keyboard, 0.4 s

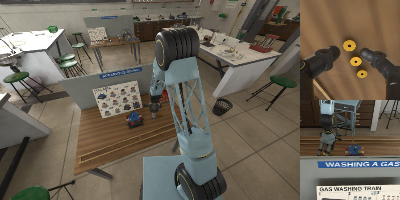R 37 810 567, 0 100 0, 7 0 100, 34, tips 0 -29 176, 30 124 157, 0 27 178, -30 125 157. Camera 1644, 0 73 69, 100 0 0

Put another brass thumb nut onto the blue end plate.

> f24
